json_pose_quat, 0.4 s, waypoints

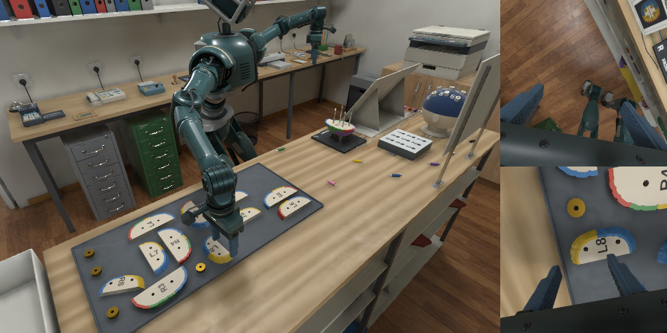R 302 -756 53, -1 -1 -100, -87 49 0, 66. L 368 331 284, 0 0 -100, 19 -98 0, 110. Base. Camera 535 -1219 642, -27 79 -56, 95 31 -2
{"right": {"position": [0.302, -0.756, 0.053], "rotation": [0.004, 0.503, -0.865, 0.001], "gripper": 0.066}, "left": {"position": [0.368, 0.331, 0.284], "rotation": [0.000, -0.995, -0.095, -0.001], "gripper": 0.110}, "base": [0.000, 0.000, 0.000]}

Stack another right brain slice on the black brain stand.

{"base": [-0.014, -0.021, 0.000]}
